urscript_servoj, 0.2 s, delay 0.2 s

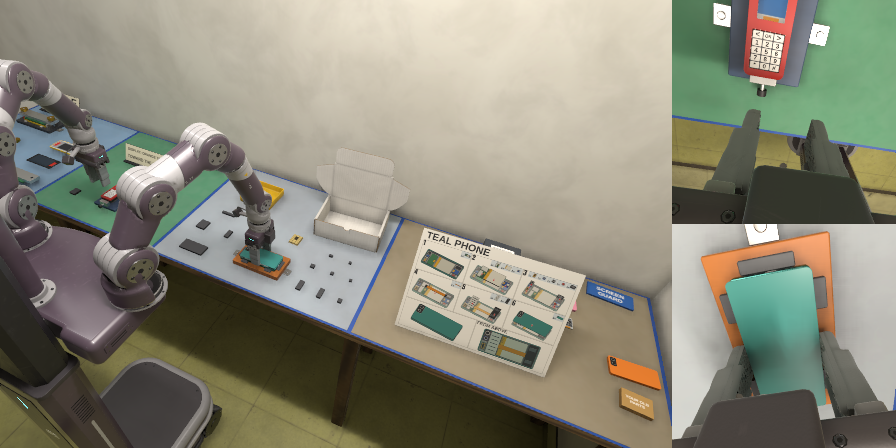R joints 16 32 29 95 0 24 73, 427 -293 41, 0 0 -100, -100 -1 0, 58. L joints 20 13 33 98 0 36 -20, 398 314 135, 0 0 -100, 0 -100 0, 40. Torso joints 715. Base. Camera -344 -814 1008, 70 25 -67, 40 -91 8
servoj([0.2773, 0.5518, 0.5090, 1.6632, -0.0002, 0.4155, 1.2809]) # right
rq_move(97) # right
servoj([0.3561, 0.2210, 0.5738, 1.7188, 0.0019, 0.6317, -0.3539]) # left
rq_move(148) # left
set_torso([0.715])
set_base([0.000, 0.000, 0.0000])

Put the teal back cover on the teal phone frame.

servoj([0.2773, 0.5563, 0.5110, 1.6610, 0.0000, 0.4101, 1.2801]) # right
rq_move(104) # right
